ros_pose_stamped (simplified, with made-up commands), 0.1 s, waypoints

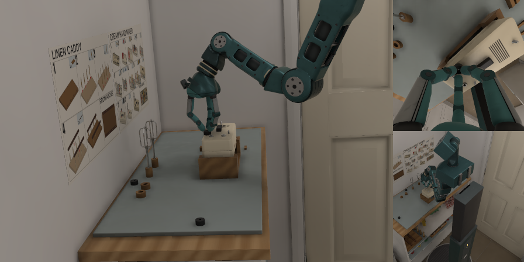R 483 -181 155, -1 -1 -100, -96 -28 2, 11, tips 0 -14 152, 12 7 153, -11 7 153. Base. Camera 311 1291 527, 13 -96 -25, -99 -12 -8
pose: {position: {x: 0.4829, y: -0.1806, z: 0.1547}, orientation: {x: 0.799, y: -0.601, z: -0.004, w: 0.007}}
gripper: {position: 0.0105}
thumb: {thumb_x: 0.0000, thumb_y: -0.0135, thumb_z: 0.1523}
index: {index_x: 0.0122, index_y: 0.0070, index_z: 0.1528}
middle: {middle_x: -0.0114, middle_y: 0.0066, middle_z: 0.1527}
base: {forward: 0.0000, left: 0.0000, turn_left: 0.000}

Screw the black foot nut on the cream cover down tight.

pose: {position: {x: 0.4837, y: -0.1824, z: 0.1482}, orientation: {x: 0.954, y: -0.300, z: -0.001, w: 0.000}}
gripper: {position: 0.0107}
thumb: {thumb_x: 0.0000, thumb_y: -0.0139, thumb_z: 0.1524}
index: {index_x: 0.0123, index_y: 0.0077, index_z: 0.1537}
middle: {middle_x: -0.0111, middle_y: 0.0060, middle_z: 0.1527}
base: {forward: 0.0002, left: 0.0000, turn_left: 0.001}
